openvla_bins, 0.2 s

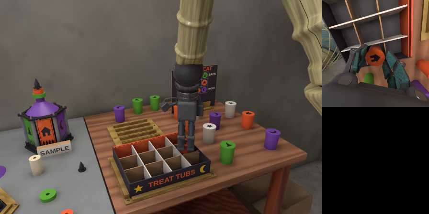R 81 107 801, 1 92 40, 12 -40 91, 53. Base. Camera 1302, -1 -92 -40

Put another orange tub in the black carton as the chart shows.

128 118 124 128 128 128 140 128 128 128
